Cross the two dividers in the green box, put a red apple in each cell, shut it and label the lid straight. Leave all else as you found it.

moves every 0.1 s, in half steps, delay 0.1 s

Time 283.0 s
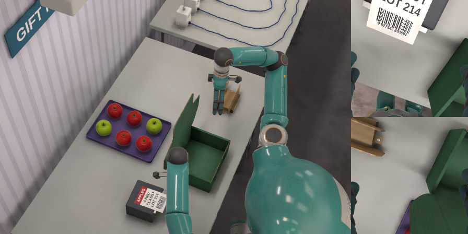C554 R558889561499600500499500400126t500425646i512574647m488574647e617867590 L518912464501600500500500600126t500575645i512426647m488426647e526866391

hold
R500498500 L500496500
R502490500e502490500 L500488500e500498502
R502478500500500502500e504478501 L500476500e500490502
R504464499e508468500 L500464500e502480502
R506452499499500504500e506466499 L502456500500500502500e503472503
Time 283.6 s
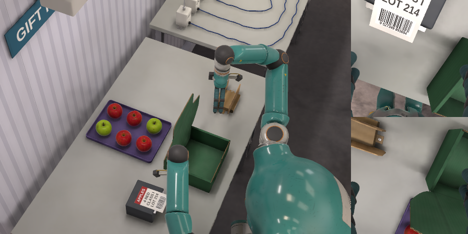C554 R559886561499600500499500400126t500425646i512574647m488574647e617865590 L518908464501600500500500600126t500575645i512426647m488426647e526865392

R510444500501500506500e508466502 L502450500e505468505
R510444500500500508500e510462500 L500450500e505462503
R510444500501500506500e515458499 L500454500e506460501
R510446500501500506500e515458499 L500456500e508460502
R513450499501500506500e514462501 L500460500e508462502
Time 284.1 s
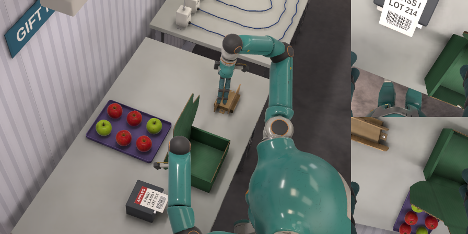C554 R561871561493600500499500400126t500425646i512574647m488574647e620855590 L518895464500600500500500600126t500575645i512426647m488426647e527855393

R515444499500500508500e518460500 L500456500e508458502
R516436499500500508500e521456498 L502452500500500502500e510454500
R518436500500500510500e523456499 L502452500e512454501
R518436500500500510500e525458499 L500454500e512454501
R518440500500500510500e523460499 L500460500e512456501
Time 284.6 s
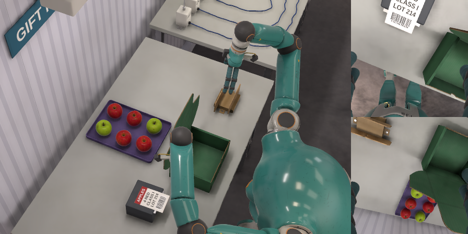C554 R565854561484599501499500400126t500425646i512574647m488574647e625843590 L519882464499600500500500600126t500575645i512426647m488426647e530843393

R520444500500500510500e524464501 L502464500e515458499
R527434500499500512500e529462500 L500458500e516454499
R533426501499500514500e535458499 L500454500e520452500
R539424500501500516500e541458499 L502456500e522452503
R541426501501500516500e543462499 L502460500e526454504
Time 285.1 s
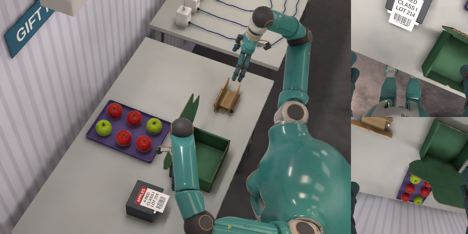C554 R572836561473596500499500400126t500425646i512574647m488574647e632832590 L519871464499600500500500600126t500575645i512426647m488426647e534831394

R545430499500500518500e545466499 L500466500e528456504
R545438499500500518500e545472501 L498472500e530460504
R537454500501500513500e545474501 L498484502500500498500e531470507
R520476500501500506500e529482500 L496498501e519490506
L494508499500500498500
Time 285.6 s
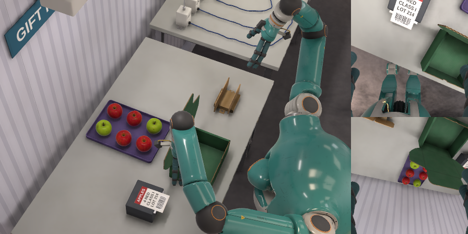C554 R583819561459591501499500400126t500425646i512574647m488574647e645823590 L519863464500600500500500600126t500575645i512426647m488426647e542820395

hold
R500496500500500502500
hold
L504494501
L502496500500500500500
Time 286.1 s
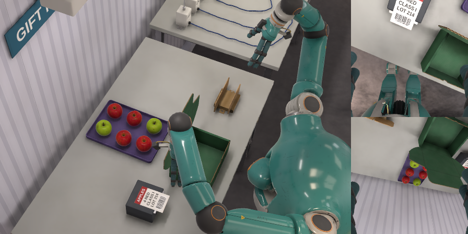C554 R583819561459591500499500400126t500425646i512574647m488574647e646823590 L518864464501600500500500600126t500575645i512426647m488426647e542820396

hold
hold
hold
hold
hold
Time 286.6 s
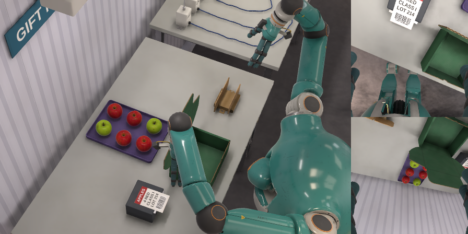C554 R583819561458591500499500400126t500425646i512574647m488574647e646823590 L518864464501600500500500600126t500575645i512426647m488426647e542820396

Rt500507500i500493500m500493500 L504506499500490498500t500492500i500508500m500508500
Rt500512500i500488500m500488500 L509516498503476497500t500488500i500512500m500512500
Rt500511500i500489500m500489500 L513530497504460493500t500489500i500511500m500511500
Rt500509499i500490499m500490499 L518540494504448491500t500491499i500511499m500511499
Rt500507500i500489500m500489500 L522548492506440489500t500493500i500511500m500511500
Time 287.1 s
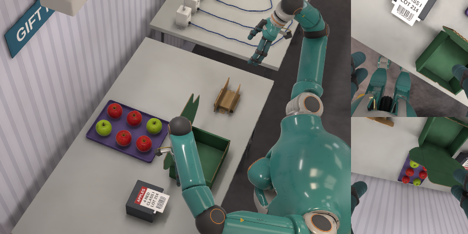C554 R583819561458591500499500400108t500437646i512562647m488562647e646823590 L520869464505600502478499598108t500563646i512438647m488438647e542822394

Rt500506500i500489500m500489500 L522550492507436487500t500494500i500511500m500511500
Rt500506500i500488500m500488500 L522550492507434487500t500494500i500512500m500512500
Rt500507500i500489500m500489500 L524550493507432487500t500493500i500512500m500512500
Rt500507500i500489500m500489500 L524552493507432487500t500493500i500512500m500512500
Rt500508500i500488500m500488500 L524552493505434487500t500492500i500512500m500512500
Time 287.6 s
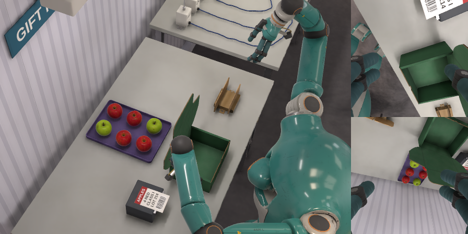C554 R583819561458591500499500400082t500446646i512546647m488546647e646823590 L527883462511598513426499567081t500553646i512455647m488455647e541830384

Rt500508500i500488500m500488500 L522548492504438489500t500491500i500512500m500512500
Rt500509500i500488500m500488500 L520542494506442489500t500491500i500512500m500512500
Rt500509500i500488500m500488500 L515534495504454491500t500491500i500512500m500512500
Rt500509500i500488500m500488500 L511522496503470495500t500490500i500512500m500512500
R500500500t500511500i500493500m500493500 L505510497502486498500t500488500i500505500m500505500
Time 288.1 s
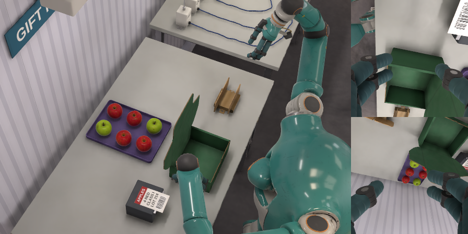C554 R583819561458591500499500400053t500459646i512529647m488529647e646823590 L532895461511597523403506523051t500541646i512472647m488472647e542837375

Rt500512500i500494500m500494500 L502504498500496498500t500488500i500505500m500505500
Rt500512500i500496500m500496500 Lt500488500i500504500m500504500
Rt500509500i500499500m500499500 Lt500497499i500503499m500503499
Rt500509498i500491498m500491498 Lt500487496i500513497m500513497
Rt500504500i500499500m500499500 Lt500496500i500501500m500501500 B500500499
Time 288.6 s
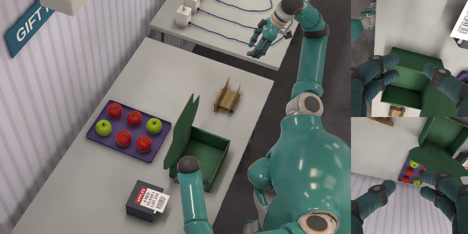C554 R583819561458591500499500400030t500474646i512521647m488521647e646823590 L533896461511596524402507519030t500527645i512480646m488480646e542837374

Rt500509497i500493498m500493498 Lt500488497i500508498m500508498 B502499489
Rt500501501i500503501m500503501 Lt500501501i500495501m500495501 B505497472
Lt500501501i500496501m500496501 B507494455
Rt500498501 B508493445
B509493444
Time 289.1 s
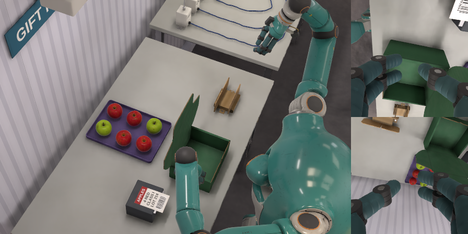C554 R592819566459591505489500401023t500479646i512519647m488519647e655823589 L532895471514596523404507528021t500520645i512482646m488482646e535837382

B508494451
B505496466
B502498485
hold
hold
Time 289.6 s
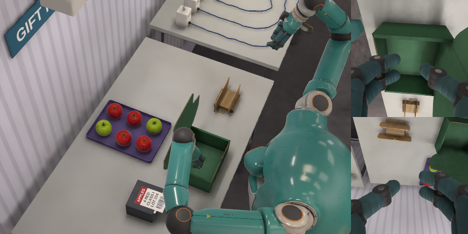C554 R604819573459591510477500403024t500479645i512520647m488520647e671823587 L532896487516596521409507541023t500521645i512481647m488481647e521837400

hold
hold
hold
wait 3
R498502500
R496502501500498500500
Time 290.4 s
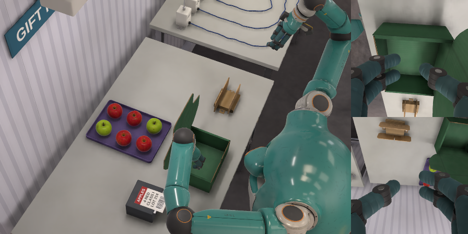C554 R603819572459591510477500403024t500479645i512520647m488520647e671823587 L532895486516596521409507540023t500521645i512481647m488481647e522837399

R495504503
R491506502500496500500
R489508502500494500500e490506506
R485510503500494498500e486508509
R483512504500494498500e486508509
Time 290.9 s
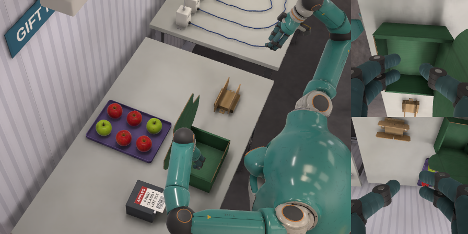C554 R602821573459591508480500402024t500479645i512520647m488520647e670823587 L532895486516596521409507540023t500521645i512481647m488481647e522837399

R481514504500492498500e488508508
R479516502500490500500e488508508
R477518503500490498500e486510509
R475518503502490498500e484508509
R471522502502488498500e480506508
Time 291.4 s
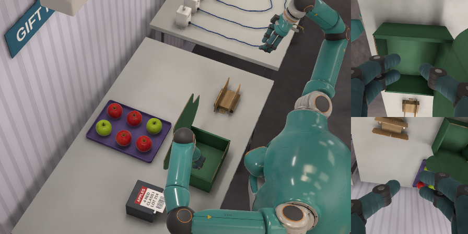C554 R596825574460592505488501401024t500479645i512520647m488520647e667826590 L532895486516596521409506540023t500521645i512481647m488481647e522837399

R469522502502486498500e477508509
R467524501505486497500e477506509
R465524501505486497500e477506509
R464524498505484497500e476504509
R464526498507484497500e474504509
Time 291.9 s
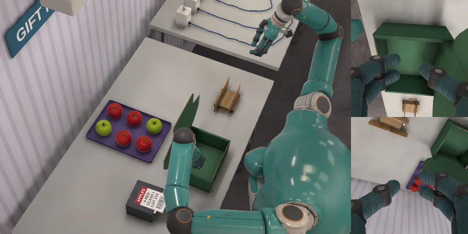C554 R587831574462592503500504400024t500479645i512520647m488520647e661827592 L532895486516596521409507540023t500521645i512481647m488481647e522837399

R462526496507482497500e474504509
R462528498507482495500e474500507
R462528498509482496500e474496505
R462528496511482496500e472494504
R462528496511480496500e472494504
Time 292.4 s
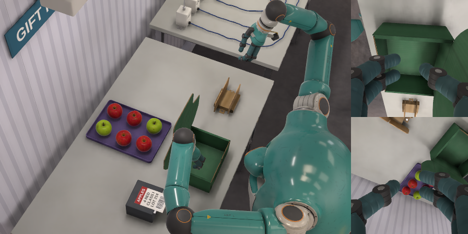C554 R577839573465594504517510402024t500479645i512520647m488520647e653827594 L532896486516596521409507540023t500521645i512481647m488481647e521837399

R462528498513480497500e472494504
R464528498513480497500e475494503
R465528499513480495500e475488501
R467530501516482493500e475486501
R469526503517482496500e480484498
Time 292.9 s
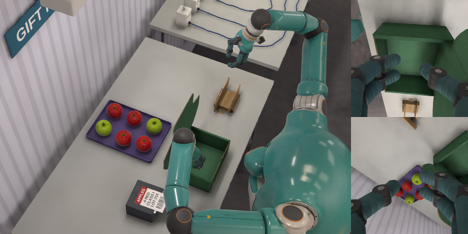C554 R567846573468594508536520409024t500479645i512520647m488520647e646825595 L532896486516596521409507540023t500521645i512481647m488481647e522837399

R472526508517480496500e482484496
R475526511516482493500e484484497
R479522514518482494500
R480520516518484494500
R484520519518484494500
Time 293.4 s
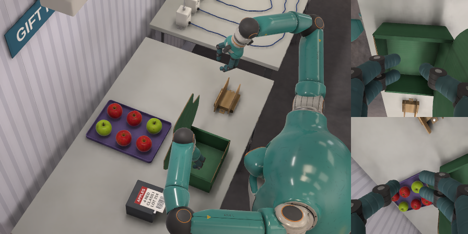C554 R559853575471594519552532421024t500479645i512520647m488520647e641820593 L532895486516596521409507540023t500521645i512481647m488481647e521837399

R489518524520484494500e497482495
R492518529520486494500e501478494
R495514532518486494500e498496500
R498516536518488492500e497508503
R500514539518490494500e499516506
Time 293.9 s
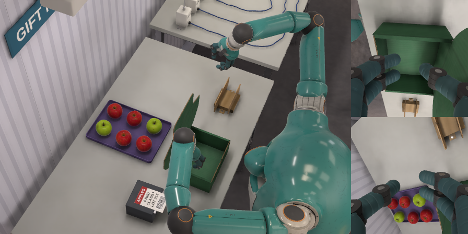C554 R556858582473591531565541436024t500479645i512520647m488520647e640816592 L532895486516596521409506540023t500521645i512481647m488481647e522837399

R504506538515490495500e507518508
R512510541514490493500e506528511
R515510542514492491500e533430462
R515508542514492493500e538412455
R528506559516494493500e551412452
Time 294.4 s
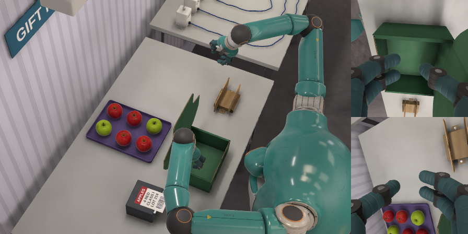C554 R557861591476588540574544449024t500479645i512520647m488520647e640820593 L532896486516596521409507540023t500521645i512481647m488481647e521837399

R548512580516498491500e562438458
R557514586514498493500e566462467
R558518582512498492500e561480474
R551516566510496492500e551492482
R538518543506496491500e533500491
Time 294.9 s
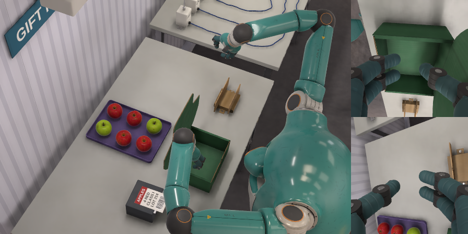C554 R563863604478584549579545458024t500479645i512520647m488520647e649808586 L532895486516596521409507540023t500521645i512481647m488481647e522837399

R530514533506496493500e526502493
R528516531503496495500e524506495
R529516527503496495500e524508495
R529518525503496495500e524508495
R526518522501496496500e522508494
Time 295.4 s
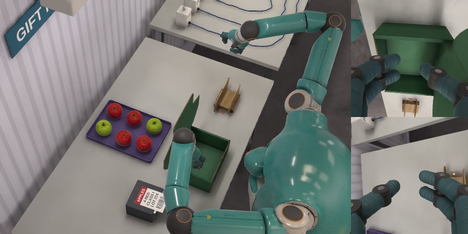C554 R571867613481583552584542464024t500479645i512520647m488520647e657809584 L532895486516596521409507540023t500521645i512481647m488481647e522837399

R524516520501498496500e521508496
R523518517501498496500e519510498
R522518513499496496500e519510496
R520518510e517510496
R518516510500498498500e515508497
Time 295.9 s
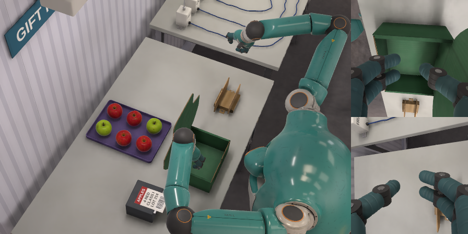C554 R578872619482584552586539467024t500479645i512520647m488520647e662812583 L532895486516596521409507540023t500521645i512481647m488481647e522837399

R515514507500496498500e515508499
R513514505e511508498
R511514504498498498500e509508498
R509512504e507506497
R507506504498498500500e509504498
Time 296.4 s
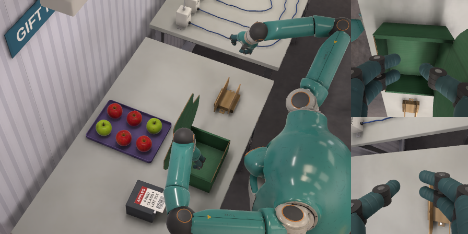C554 R582876621483584551588537469024t500479645i512520647m488520647e666814583 L532896486517596521409507540023t500521645i512480647m488481647e521838399

R506506501e506504499
R504504501
hold
hold
hold
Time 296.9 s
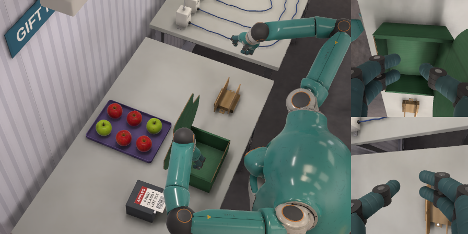C554 R583878621482585550588536470024t500479645i512520647m488520647e667815582 L532895486516596521409507540023t500521645i512481647m488481647e522837399

R495512495495500497500
R490528490487500493500
R481548484476500489500
R474564478468500487500
R469580471461500483500
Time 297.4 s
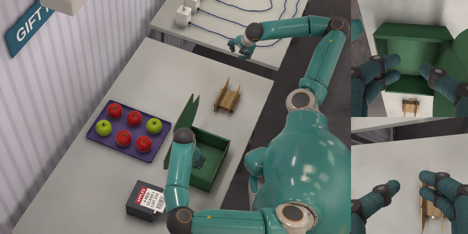C554 R581885618488591539590526466024t500479645i512520647m488520647e662815585 L532895486516596521409507540023t500521645i512481647m488481647e522837399

R466590466455500480500
R468586469457500482500
R473574474465500484500
R479552481474500488500
R486534487483500492500
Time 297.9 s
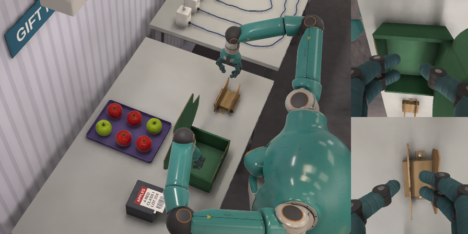C554 R573907609504600504592498461024t500479645i512520647m488520647e642823595 L532895486516596521409507540023t500521645i512481647m488481647e522837399

R493518492490500498500
R498506498
hold
hold
hold
R500514498t500503500i500496500m500496500
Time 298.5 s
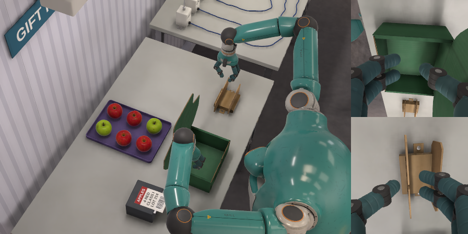C554 R572911608506600497592493462024t500479645i512520647m488520647e637825596 L532895486516596521409507540023t500521645i512481647m488481647e522837399

R499528496t500503499i500497499m500497499
R499546494t500503500
R499558494t500503499i500497499m500497499
R499558494t500501500i500499500m500499500
R498550498t500502499i500498499m500498499
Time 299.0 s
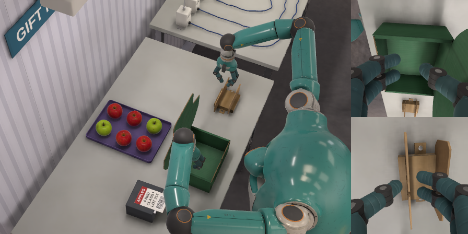C554 R572920606506600497592493462017t500482645i512517646m488517646e634828597 L532895486516596521409507540023t500521645i512481647m488481647e522837399

R500542500t500498501i500501501m500501501
R500534500t500502500i500498500m500498500
R500518500t500506498i500496499m500496499
R500506500t500500501i500501500m500501500
Rt500498501i500502501m500502501
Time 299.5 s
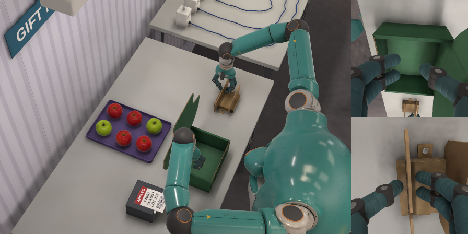C554 R572930606506600497592493462013t500485645i512515646m488515646e631831598 L532895486516596521409507540023t500521645i512480647m488481647e522837399

Rt500502502i500497501m500497501
Ri500496500m500496500
Rt500505500i500495500m500495500
Rt500506500i500495500m500495500
Rt500506500i500495500m500495500
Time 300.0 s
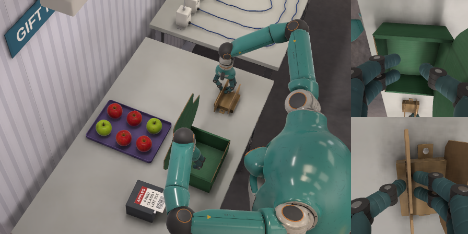C554 R572930606506600497592493462007t500488646i512512647m488512647e631831598 L532895486516596521409507540023t500521645i512481647m488481647e522837399

Rt500506500i500495500m500495500
Rt500501500i500494500m500494500
Rt500504497i500497498m500497498
Rt500509495i500494497m500494497
Rt500513493i500493496m500493496
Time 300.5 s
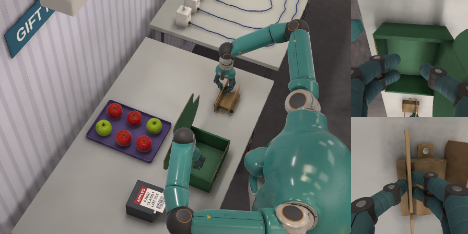C554 R572930606506600497592494462000t500491647i512508647m488508647e631831598 L532895486516596521409507540023t500521645i512481647m488481647e522837399

hold
R500490500t500511495 L501506504
R500476500 L504516509
R499456494 L507522514
R499438484 L507524516
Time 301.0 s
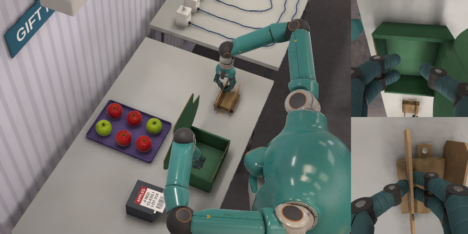C554 R572928606506600497592494462000t500492645i512508647m488508647e632831598 L532897487516596521409507540023t500521645i512480647m488481647e521838400

R496434460 L505518513
R492446425
R489454399 L502502500
R487456391
R483462390
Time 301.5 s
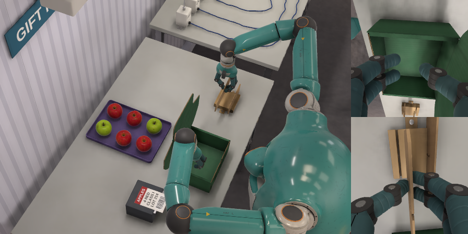C554 R570913591506600498592494462000t500492645i512508647m488508647e636825596 L533901490516596521409507540023t500521645i512480647m488480647e521840403

R477470389e461502502
R468480391e438506503
R460490391e416514500
R456500390e404520498 L498500500
R454502390e394522489
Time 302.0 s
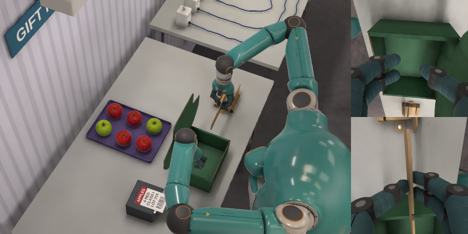C554 R563905561506600498592494462000t500492645i512508647m488508647e624827597 L533901489516596521409506540023t500521645i512480647m488480647e522840403

R452504391e386522479
R449500393500502500500
R455504396
R459506405
R469508426
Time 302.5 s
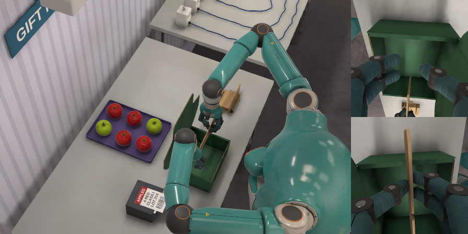C554 R551906531506600498592493461000t500492645i512508647m488508647e593833590 L533901489516596521409507540023t500521645i512480647m488480647e521840403

R476508448
R486506470
hold
R500502498
hold
